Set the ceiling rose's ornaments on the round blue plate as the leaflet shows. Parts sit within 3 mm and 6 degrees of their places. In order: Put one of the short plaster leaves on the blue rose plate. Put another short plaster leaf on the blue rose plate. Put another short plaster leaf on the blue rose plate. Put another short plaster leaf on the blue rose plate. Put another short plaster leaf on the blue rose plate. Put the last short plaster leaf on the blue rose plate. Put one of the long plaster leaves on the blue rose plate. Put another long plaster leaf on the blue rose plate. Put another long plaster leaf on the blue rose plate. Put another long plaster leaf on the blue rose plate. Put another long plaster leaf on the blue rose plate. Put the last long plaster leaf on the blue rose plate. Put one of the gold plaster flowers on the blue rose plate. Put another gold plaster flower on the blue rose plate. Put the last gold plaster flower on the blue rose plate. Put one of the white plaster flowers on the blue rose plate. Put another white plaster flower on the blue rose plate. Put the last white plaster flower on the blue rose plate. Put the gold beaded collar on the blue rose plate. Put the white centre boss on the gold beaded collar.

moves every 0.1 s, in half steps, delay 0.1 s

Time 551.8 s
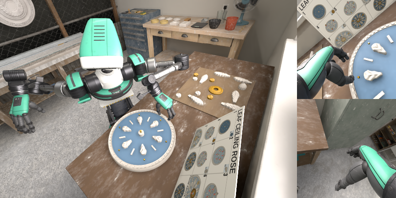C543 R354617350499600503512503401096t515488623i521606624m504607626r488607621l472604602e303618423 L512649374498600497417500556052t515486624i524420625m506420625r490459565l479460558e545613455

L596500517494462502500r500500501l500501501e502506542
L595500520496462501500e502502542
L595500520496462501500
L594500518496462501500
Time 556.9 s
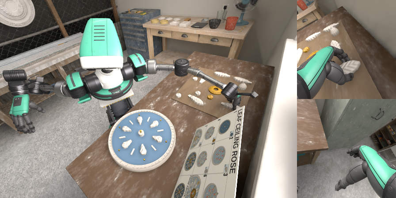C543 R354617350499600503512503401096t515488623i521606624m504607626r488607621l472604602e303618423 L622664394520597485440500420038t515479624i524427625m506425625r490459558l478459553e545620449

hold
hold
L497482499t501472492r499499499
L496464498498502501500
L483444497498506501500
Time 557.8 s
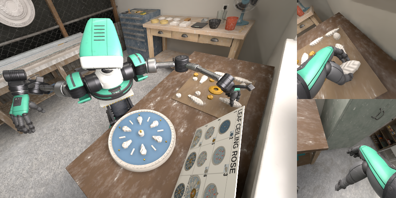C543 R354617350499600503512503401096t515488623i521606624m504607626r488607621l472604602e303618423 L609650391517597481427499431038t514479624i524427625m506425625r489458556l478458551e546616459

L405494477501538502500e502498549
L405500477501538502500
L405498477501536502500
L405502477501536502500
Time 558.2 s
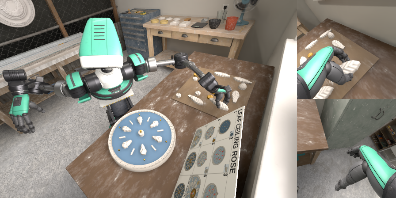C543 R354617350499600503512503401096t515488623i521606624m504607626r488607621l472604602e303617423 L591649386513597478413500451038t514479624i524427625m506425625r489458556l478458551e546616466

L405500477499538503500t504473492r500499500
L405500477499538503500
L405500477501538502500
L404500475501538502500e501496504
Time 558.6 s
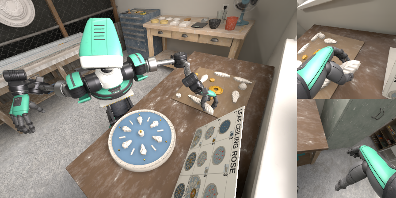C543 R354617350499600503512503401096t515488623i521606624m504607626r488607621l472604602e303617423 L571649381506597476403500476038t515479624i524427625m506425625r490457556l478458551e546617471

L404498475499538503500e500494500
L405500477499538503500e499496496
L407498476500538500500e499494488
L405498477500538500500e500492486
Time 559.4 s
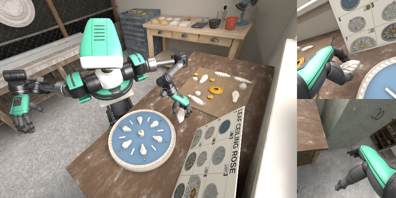C543 R354617350499600503512503401096t515488623i521606624m504607626r488607621l472604602e303618423 L530649371493597477405500531038t515479624i524427625m506425625r490457556l478458551e546616466

L407498476500536500500
L405498477500536500500e497492456
L405500477499538503500t501473492m500515495e494488458
L407498476499538503500
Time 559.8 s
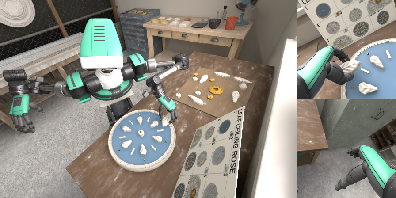C543 R354618350499600503512503401096t515488623i521606624m504607626r488607621l472604602e303618423 L509649366487597480417501555038t515479624i524427625m506425625r490457556l478458551e546615458

L407496476500538500500
L405500477500536500500
L406498474498536501500
L406498474498538501500e481492443
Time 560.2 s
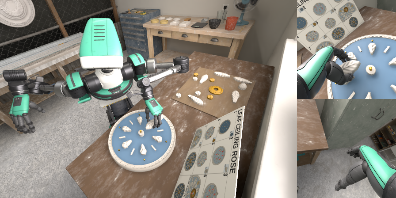C543 R354617350499600503512503401096t515488623i521606624m504607626r488607621l472604602e303618423 L488649361482597484435500576038t515479624i524427625m507425625r490457556l478458551e544614447

L407500476500538500500e478490442
L405498477500536500500e474494440
L404498475499536503500e470498441
L405500477499536503500e464500440
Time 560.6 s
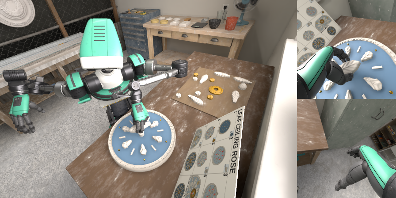C543 R354617350499600503512503401096t515488623i521606624m504607626r488607621l472604602e303618423 L468649355479597490459500591038t515479624i524427625m507425625r490457556l478458551e539612433

L409504477498536501500e465504444
L426514480498530501500e469508454
L444520485498522501500
L466526492498514501500
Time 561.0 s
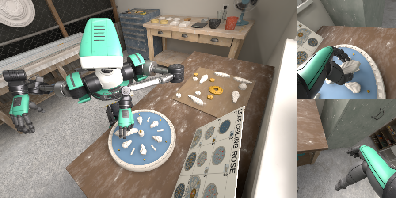C543 R354618350499600503512503401096t515488623i521606624m504607626r488607621l472604602e303618423 L449652350476597496483500599038t515479624i524427625m507425625r490457556l478458551e530613420

L482522495
L493514500500502500500
hold
Lt503472492
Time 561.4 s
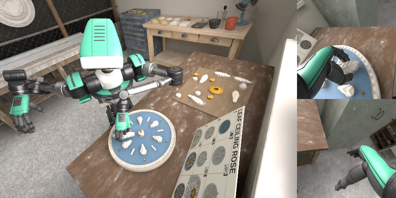C543 R354617350499600503512503401096t515488623i521606624m504607626r488607621l472604602e303618423 L446655350476597496487500599038t515479624i524427625m507425625r490457556l478458551e529615418

hold
L501500502
L501508504500496500500
L500516507500492500500
L499518506
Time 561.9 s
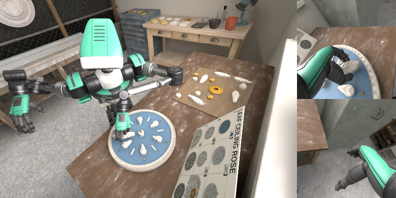C543 R354617350499600503512503401096t515488623i521606624m504607626r488607621l472604602e303618423 L446656350476597496485500599038t515479624i524427625m507425625r490457556l478458551e529615418

L501518502
L500516500
L500512500
L500508500
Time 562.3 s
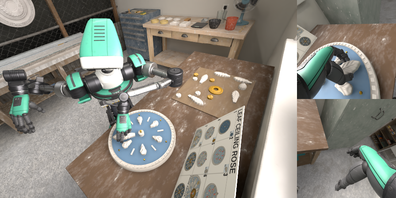C543 R354617350499600503512503401096t515488623i521606624m504607626r488607621l472604602e303618423 L446660351476597496483500599038t515479624i524427625m507425625r490457556l478458551e529617418

L501508502
hold
hold
hold
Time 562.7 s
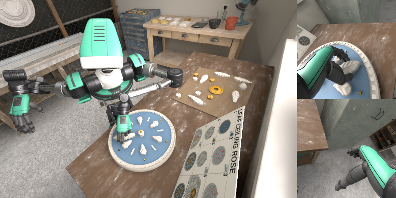C543 R354617350499600503512503401096t515488623i521606624m504607626r488607621l472604602e303618423 L446661351476597495483501599038t515479624i524427625m507425625r490457556l478458551e529618418

L500502500t502479495i498509498m499512496
Lt501493499i499503500m500504499
L501502502t500501500i500499500m500499500
Lt500501500m500499500
Lt500501500i500498500m500498500
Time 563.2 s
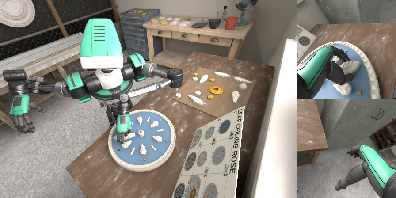C543 R354617350499600503512503401096t515488623i521606624m504607626r488607621l472604602e303618423 L446661351476597495483501599042t515481624i524425625m507424625r490457556l478458551e529618418

Lt500502500i500498500m500498500
Lt500502500i500498500m500497500
L500498500
L500484500i500501500m499497500
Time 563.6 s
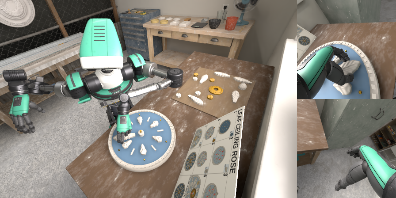C543 R354617350499600503512503401096t515488623i521606624m504607626r488607621l472604602e303618423 L446661351476597495483501599045t515483624i524423625m508423625r490457556l478458551e529618418

L503466501t500504500i500498500m499495500r500500501l500500501e499478503
L521450510502504499500i500497500m499497500r500502503l500502504
L543444521501512497500m499500500r500501503l500501503
L567458535501518494500t500501500r500502506l501502505
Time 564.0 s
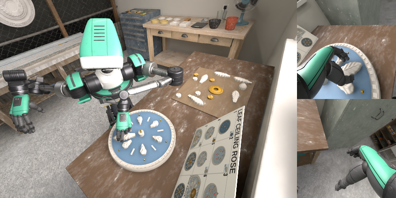C543 R354617350499600503512503401096t515488623i521606624m504607626r488607621l472604602e303618423 L449653352477597496485500599052t515487624i524421625m507418625r490458558l478459553e533614423

L585478544502522492500l500500503
L593492548502526492500r500500504l500500503e552506602
L596498549500526493500r500500502l500500502e543506611
L596500549499526491500r500500502
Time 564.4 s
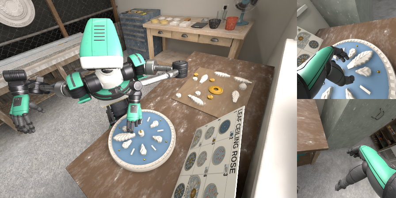C543 R354617350499600503512503401096t515488623i521606624m504607626r488607621l472604602e303618423 L467649362482598500502500600052t515487624i524420625m506419625r490459564l478460557e543615444

L596500549501526490500l501500501
L596502549501526490500r500500501l501500501
L595500547499524491500
L593500548499524491500l500501501
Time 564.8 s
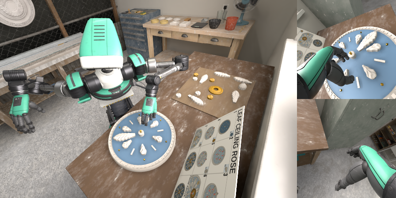C543 R354617350499600503512503401096t515488623i521606624m504607626r488607621l472604602e303618423 L486649371488599501519501598052t515487624i524420625m506419625r490459565l478460559e546617461

L594500550499526491500
L596500549499526491500
L596500549499526491500
L594500550497526492500
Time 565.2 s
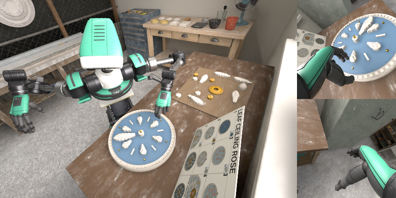C543 R354617350499600503512503401096t515488623i521606624m504607626r488607621l472604602e303618423 L506649382495600501536501593052t515487624i524420625m506419625r490459566l478461560e545619481

L594500550497526492500
L596500549497526492500
L596500549497526492500
L594500550497526492500
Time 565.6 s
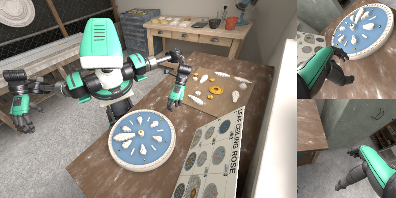C543 R354617350499600503512503401096t515488623i521606624m504607626r488607621l472604602e303618423 L527649393500600499553501585052t515487624i524420625m506419625r490459566l478461560e541619493

L594500550496526493500
L596500549494526492500
L596502549494524492500
L593506548496524493500
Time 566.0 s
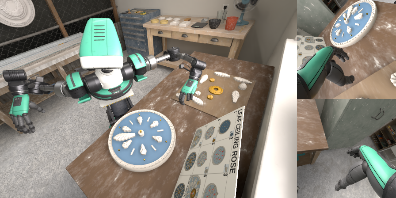C543 R354617350499600503512503401096t515488623i521606624m504607626r488607621l472604602e303618423 L547649404505600494568501573052t515487624i524420625m506419625r490459566l478461560e539619498

L587510547496524493500
L569520535497520495500
L548530525498514497500
L527534515
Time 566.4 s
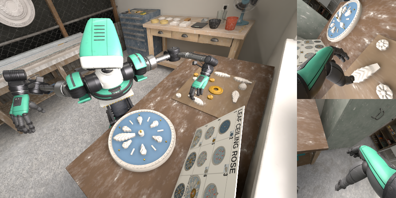C543 R354617350499600503512503401096t515488623i521606624m504607626r488607621l472604602e303618423 L567653414508599489580501560052t515487624i524420625m506419625r490459566l478461560e539619497

L512528507501502497500
L504516502
hold
hold
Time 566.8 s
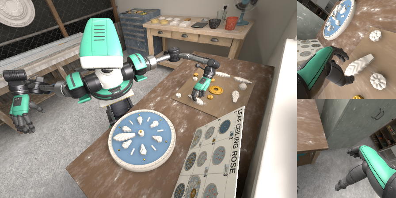C543 R354617350499600503512503401096t515488623i521606624m504607626r488607621l472604602e303618423 L569657415508599488581500558052t515487624i524420625m506419625r490459566l478461560e539619498

hold
L501510497500502500500
L501522497
L501526497
L501524497
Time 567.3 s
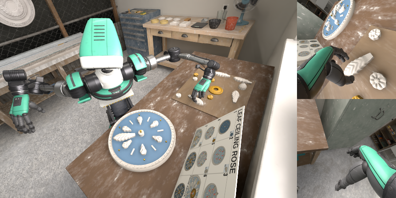C543 R354617350499600503512503401096t515488623i521606624m504607626r488607621l472604602e303618423 L570660415508599488582500558052t515487624i524420625m506419625r490459566l478461560e539619497

L499520498
L500514500
hold
hold
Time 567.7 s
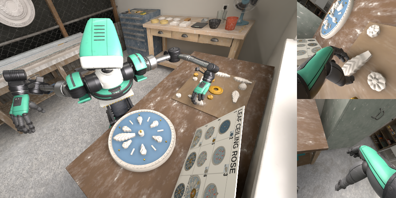C543 R354617350499600503512503401096t515488623i521606624m504607626r488607621l472604602e303618423 L570664414509599488582500558052t515487624i524420625m506419625r490459566l478461560e539619497

Lt500497500i500503500m500503500
Lt500491500i500508500m500508500
Lm500509500
Lt501493499i499503499m500503499l501500499
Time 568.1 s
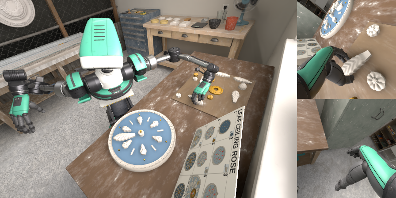C543 R354617350499600503512503401096t515488623i521606624m504607626r488607621l472604602e303618423 L570664414509599488582500558043t515482624i524425625m506425625r490459566l478461560e539619497

Lt502484497i499507499m500504498r500500497l501499498
Lt502474493i498512497m500509496l501500497
Lt502474493i499514497m500510497r500500497l501500497
Lt502473493i498517497m500513497r500500497l501500498
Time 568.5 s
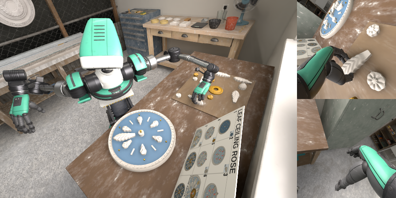C543 R354617350499600503512503401096t515488623i521606624m504607626r488607621l472604602e303618423 L570664414509599488582500558039t515479624i524425625m506426624r490459563l479461558e539619497

Ll501500498
Lr500500497l500500498
Ll500500498
L498496501
L498484501r500499497l500499498
